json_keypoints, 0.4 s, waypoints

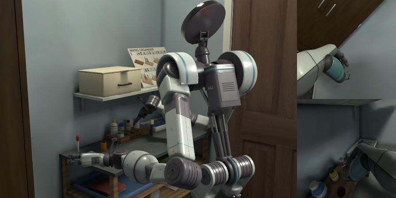R 797 13 120, 50 40 -77, 65 -76 2, 13, tips 21 36 153, 23 81 155, 9 56 78. L 332 614 98, 91 38 -18, 37 -93 -8, 22, tips 21 -37 154, 30 -80 155, 6 -79 155. Base. Camera -1296 1068 718, 86 -47 -19, -48 -88 0
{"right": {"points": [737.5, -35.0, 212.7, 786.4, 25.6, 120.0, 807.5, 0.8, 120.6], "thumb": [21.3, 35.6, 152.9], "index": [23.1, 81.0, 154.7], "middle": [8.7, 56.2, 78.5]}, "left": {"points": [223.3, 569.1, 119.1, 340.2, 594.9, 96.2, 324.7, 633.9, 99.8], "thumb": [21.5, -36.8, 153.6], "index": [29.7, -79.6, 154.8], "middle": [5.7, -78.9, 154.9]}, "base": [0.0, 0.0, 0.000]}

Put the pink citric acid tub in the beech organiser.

{"right": {"points": [719.3, 21.9, 202.8, 754.5, 90.6, 110.4, 771.2, 79.5, 110.7], "thumb": [22.3, 44.2, 151.0], "index": [24.4, 71.5, 152.5], "middle": [8.8, 56.2, 78.4]}, "left": {"points": [223.6, 569.0, 119.0, 340.4, 594.8, 96.0, 324.9, 633.9, 99.6], "thumb": [21.5, -36.7, 153.7], "index": [29.7, -79.4, 154.9], "middle": [5.7, -78.1, 154.6]}}
